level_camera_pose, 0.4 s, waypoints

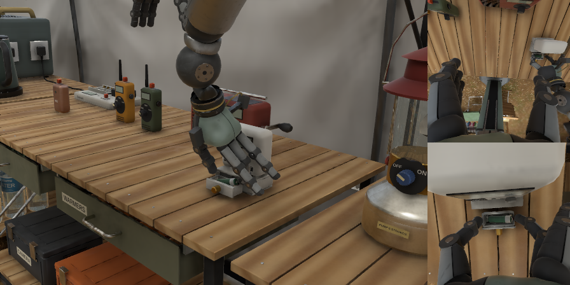R 35 319 837, 25 93 28, 75 0 -67, 58, tips 0 -39 145, 23 102 130, 0 37 147, -23 97 134. L -109 44 1020, 0 100 0, 71 0 -70, 126, tips 0 76 145, 23 -74 147, 0 -74 147, -23 -74 147. Camera 364, 1 30 96, 100 -3 0
R509580459525593528575500433058t500500500i500500500m500500500r500500500 L473511505500600500571500430126t500500500i500500500m500500500r500500500

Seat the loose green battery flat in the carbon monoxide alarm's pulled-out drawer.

R508580459525593527575499433059t500499500i500501499r500504496
